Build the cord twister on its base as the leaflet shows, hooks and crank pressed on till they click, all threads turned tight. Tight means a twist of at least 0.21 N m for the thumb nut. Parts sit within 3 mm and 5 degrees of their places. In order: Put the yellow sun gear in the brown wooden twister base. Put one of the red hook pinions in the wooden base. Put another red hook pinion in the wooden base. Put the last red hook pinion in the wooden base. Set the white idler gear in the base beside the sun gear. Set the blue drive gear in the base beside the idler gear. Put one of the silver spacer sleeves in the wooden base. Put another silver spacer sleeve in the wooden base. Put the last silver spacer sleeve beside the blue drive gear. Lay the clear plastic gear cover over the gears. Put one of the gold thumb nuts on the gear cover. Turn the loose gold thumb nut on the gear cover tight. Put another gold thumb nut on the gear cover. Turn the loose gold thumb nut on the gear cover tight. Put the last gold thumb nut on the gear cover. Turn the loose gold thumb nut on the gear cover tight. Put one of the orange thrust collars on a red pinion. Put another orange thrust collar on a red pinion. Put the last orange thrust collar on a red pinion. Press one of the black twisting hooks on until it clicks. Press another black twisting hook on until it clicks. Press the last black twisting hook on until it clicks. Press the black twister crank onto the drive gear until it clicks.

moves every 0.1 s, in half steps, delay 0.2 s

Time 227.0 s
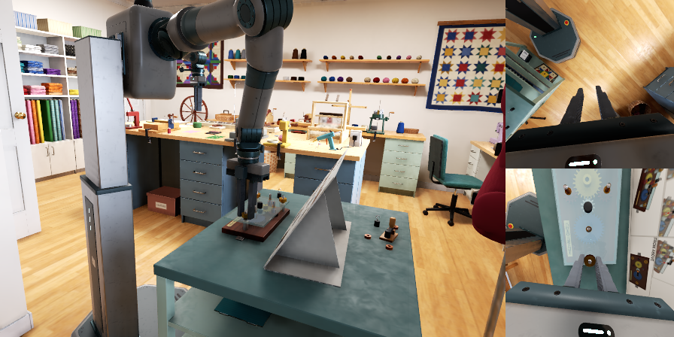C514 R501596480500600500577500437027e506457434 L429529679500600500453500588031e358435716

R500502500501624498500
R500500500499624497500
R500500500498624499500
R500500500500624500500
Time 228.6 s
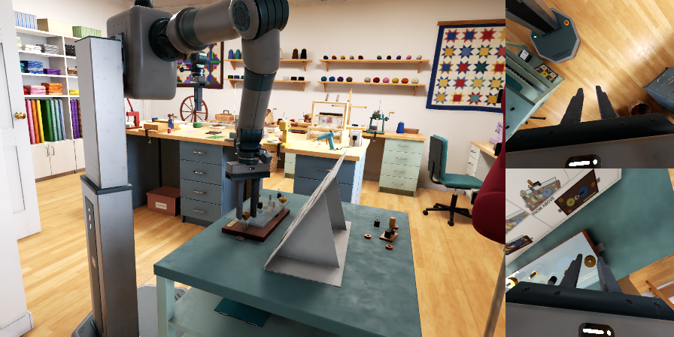C514 R501596480500600500412500452037e504459432 L429529678500600500453500588031e358435715

R498500499500370500500
R497500501500368500500
R497498501500368500500
R497498501500368500500
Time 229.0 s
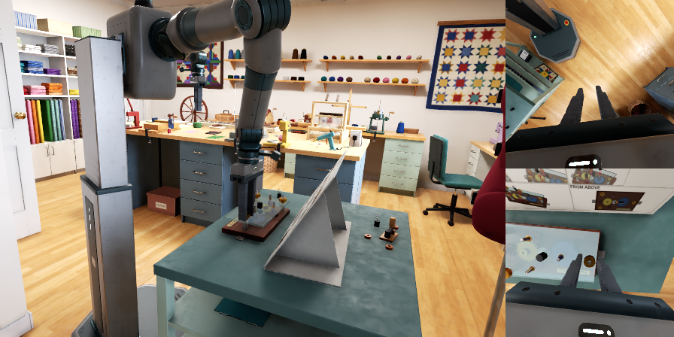C514 R501596480500600500464500407037e505458433 L429529678500600500453500588031e358435715

R497498501500368500500
R497498501500368500500
R498498499502368501500
R498498499502368501500
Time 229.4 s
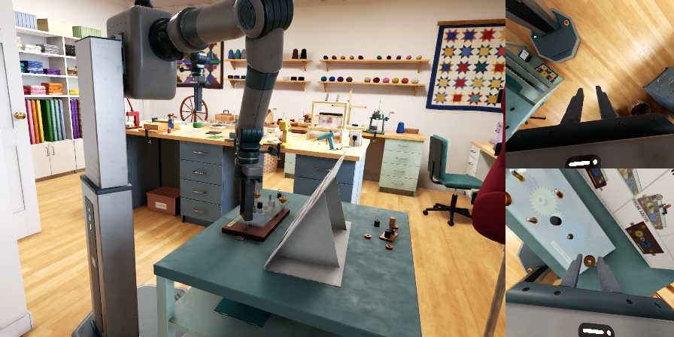C514 R501596480500600499543499410037e506458434 L429529678500600500453500588031e358435715

R498498499500368500500
R497498501500368500500
R497500501500368500500e503500499
R498500499500368500500
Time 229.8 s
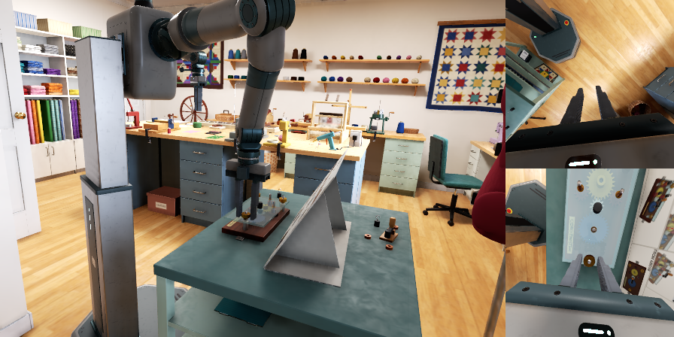C514 R501596480500600500595500469037e507457435 L429529678500600500453500588031e358435715

R498498499500368500500
R496498498500368500500
R497498501500368500500
R497498501500368500500
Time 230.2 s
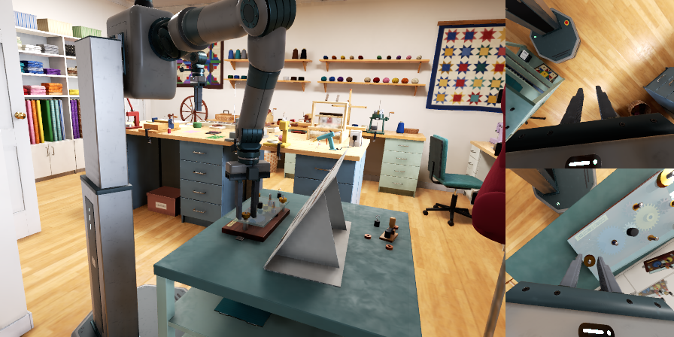C514 R501596480500600500588500548037e508457435 L429529678500600500453500588031e358435716

R497498501500368500500
R498498499500368500500
R498500499500368500500
R498500499500368500500
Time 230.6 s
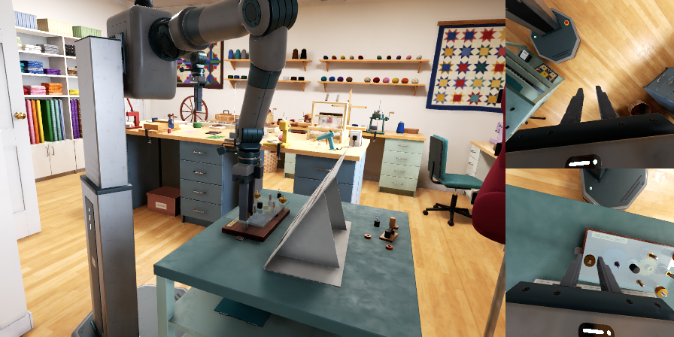C514 R501596480500600500525500597037e509457436 L429529678500600500453500588031e358435716

R497498501500368500500
R498498499500368500500
R498498499500368500500
R498498499500368500500
